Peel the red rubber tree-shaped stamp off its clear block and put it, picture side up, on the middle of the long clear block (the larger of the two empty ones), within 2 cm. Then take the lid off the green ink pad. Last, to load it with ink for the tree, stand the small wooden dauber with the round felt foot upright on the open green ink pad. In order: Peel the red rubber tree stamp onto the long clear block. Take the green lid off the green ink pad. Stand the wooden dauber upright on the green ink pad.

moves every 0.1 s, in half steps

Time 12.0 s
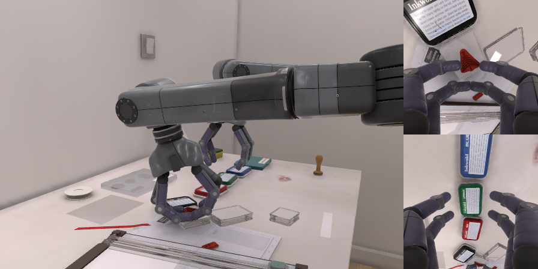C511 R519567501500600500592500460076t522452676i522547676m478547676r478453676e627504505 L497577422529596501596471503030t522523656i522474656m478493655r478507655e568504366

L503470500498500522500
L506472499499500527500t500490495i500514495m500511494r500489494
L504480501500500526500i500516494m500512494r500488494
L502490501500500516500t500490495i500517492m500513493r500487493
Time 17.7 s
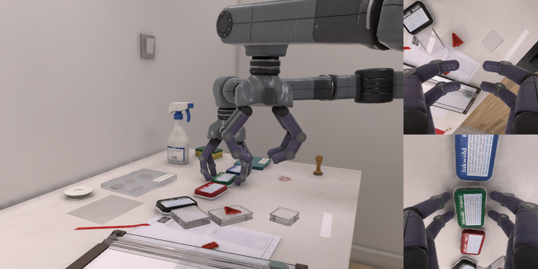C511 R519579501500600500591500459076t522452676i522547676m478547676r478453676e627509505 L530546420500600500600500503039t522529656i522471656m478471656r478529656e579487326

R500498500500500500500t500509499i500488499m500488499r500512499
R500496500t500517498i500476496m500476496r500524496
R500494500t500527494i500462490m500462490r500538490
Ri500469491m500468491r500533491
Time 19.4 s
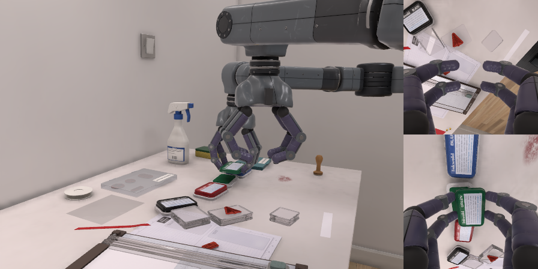C511 R527569498499600501591501459055t522462675i522537675m478537675r478463675e632504516 L530546420500600500600500503039t522529656i522471656m478471656r478529656e579487326

R567500474
R564506474e538500552
R558520475
R545532482
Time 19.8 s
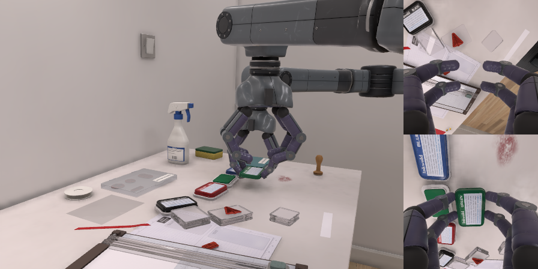C511 R540571492499600501591501459055t522462675i522537675m478537675r478463675e642506529 L530546420500600500600500503039t522529656i522471656m478471656r478529656e579488326

R523540490
R507538498
R500528500
R500516500
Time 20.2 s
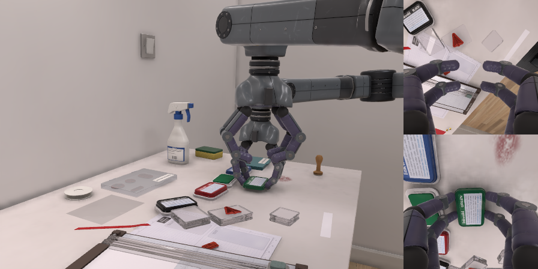C511 R542578491500600500591500459055t522462675i522537675m478537675r478463675e643509530 L530546420500600500600500503039t522529656i522471656m478471656r478529656e579488326

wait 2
Rt500523493i500466488m500465488r500535488
Rt500510498i500485497m500485497r500515497
Rt500499500i500500501m500501500r500500501
Rt500498500i500502500m500502500r500498500
Rt500497500i500503500m500502500r500497500
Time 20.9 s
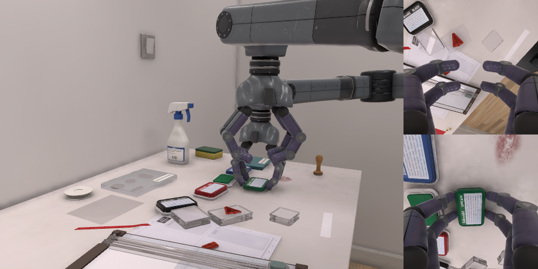C511 R542579491500600500591500459060t522460675i522539675m478540675r478460675e643510530 L530546420500600500600500503039t522529656i522471656m478471656r478529656e579488326

Rt500497500i500503500m500503500r500497500
Rt500495500i500505500m500505500r500495500
Rt500497501
Rt500498501m500503501r500496501
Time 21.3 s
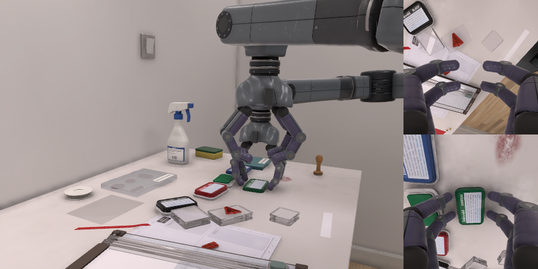C511 R542579491500600500591500459070t522455676i522544675m478545675r478456675e643510530 L530546420500600500600500503039t522529656i522471656m478471656r478529656e579488326

Ri500502501
Rt500499501i500502501m500502501r500498501
R500490500t500499500r500498500
R500474500t500503500i500497500m500498500r500502500
R502444501t500511500i500489500m500488500r500512500
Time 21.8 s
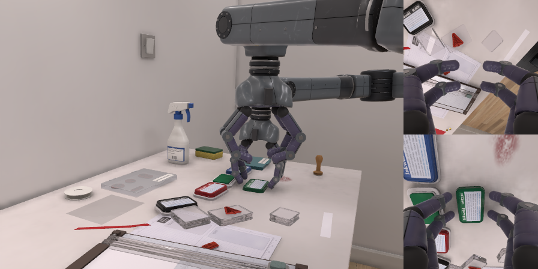C511 R542576491500600500591500459071t522455676i522545676m478546676r478454676e643509530 L530546420500600500600500503039t522529656i522471656m478471656r478529656e579488326

R506418502t500512500i500488500
R521412509500498500500t500503499i500496499m500496499r500504499
R541424519500496500500t500512497i500482496m500483496r500517496e531466532 Le500500500
R564452532498494499500t500502500i500497500m500497500r500503500
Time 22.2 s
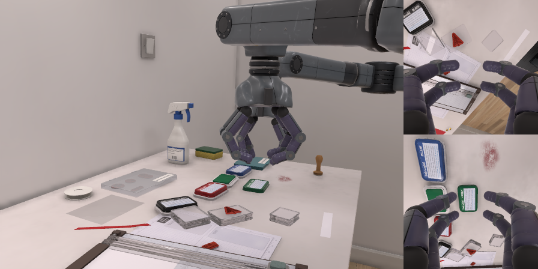C511 R545560493499600500592501460052t522464676i522536676m478536676r478464676e647502534 L530546420500600500600500503039t522529656i522471656m478471656r478529656e579488326

R580478540498492499500t500510498i500487497m500487497r500513497
R588494544500490497500t500497502i500505502m500505502r500495502
R588498544500490497500t500497501
R587502541500490497500i500507502e584500548
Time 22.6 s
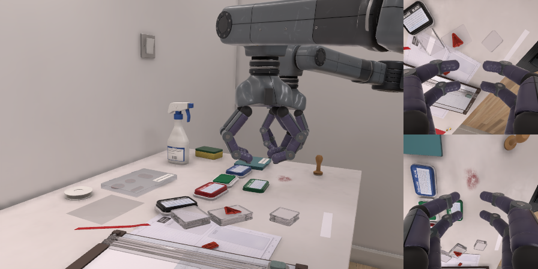C511 R562555501499600500594501466038t522470675i522528675m478528675r478472675e663502547 L530546420500600500600500503039t522529656i522471656m478471656r478529656e579488326

R589504542500490497500e583500543
R589502542500490497500e586500537
R589502542500492497500
R582502539500492497500
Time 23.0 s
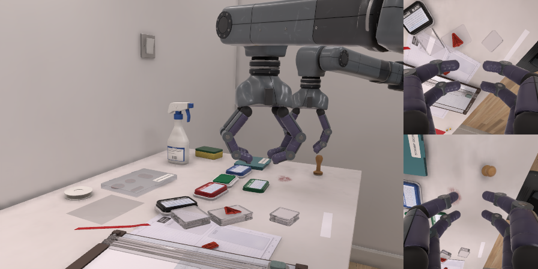C511 R584556512499600500596501473046t522467676i522532676m478533676r478467676e683502555 L530546420500600500600500503039t522529656i522471656m478471656r478529656e579488326

R570504534498490499500
R551506525500492500500
R530508516501494498500
R512506507
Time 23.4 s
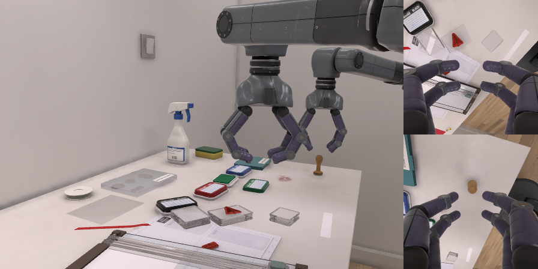C511 R596557517499600500598501479046t522467676i522533676m478533676r478467676e696503558 L530546420500600500600500503039t522529656i522471656m478471656r478529656e579488326

hold
hold
R501500498
Rt500502500i500497500m500497500r500503500
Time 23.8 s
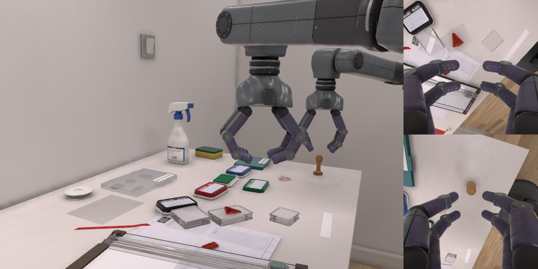C511 R596557517500600500598500480046t522467676i522533676m478533676r478467676e696503558 L530546420500600500600500503039t522529656i522471656m478471656r478529656e579488326

R501508498t500505500i500495500m500495500r500505500
R501520498t500502500i500499500m500499500r500501500
R501534498t500504499i500495499m500494499r500506499
R501542496t500502500i500498500m500498500r500502500
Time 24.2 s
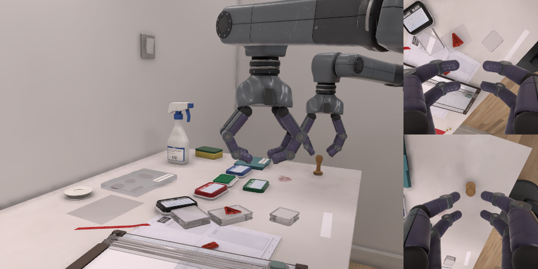C511 R596561517500600500598500480039t522471676i522529676m478529676r478471676e696504558 L530546420500600500600500503039t522529656i522471656m478471656r478529656e579488326

R501536496t500503499i500496499m500495499r500505499
R501524498t500500501i500500501m500501500r500499500
R500510500m500501500r500499500
hold
